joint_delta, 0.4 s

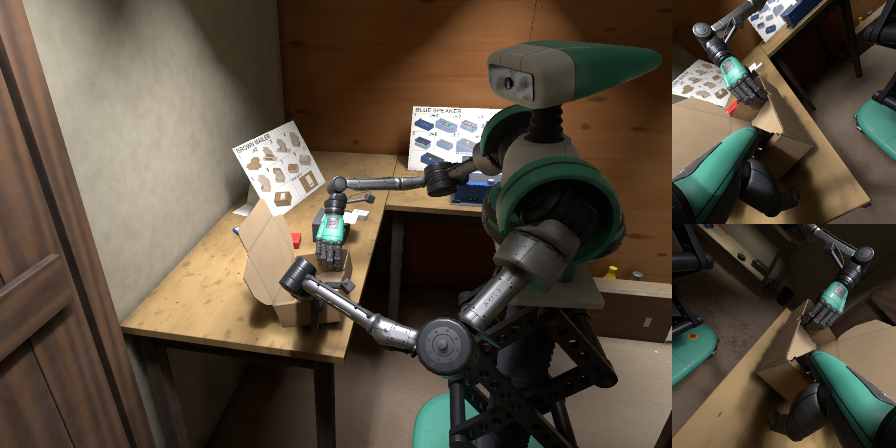R joints 45 34 -42 81 83 -80 -66, 497 -134 852, 0 0 -100, -4 100 0, 42, tips 15 18 124, 21 76 125, 4 75 125, -12 75 121, -27 78 109. L joints 41 35 -39 85 79 -78 -62, 491 132 851, 1 0 -100, -3 100 0, 42, tips 15 -18 124, 22 -76 125, 4 -74 125, -12 -74 121, -27 -78 109. Torso joints 291. Base. Camera 262 979 1572, 18 -87 -46, -98 -20 -1

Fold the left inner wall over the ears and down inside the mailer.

R477505498500493517490485t500499500i500499500m500491498r499495499l500500500 L478504498500493517491485t500499501i499500500m500508497r500503500l500501500 B500500500
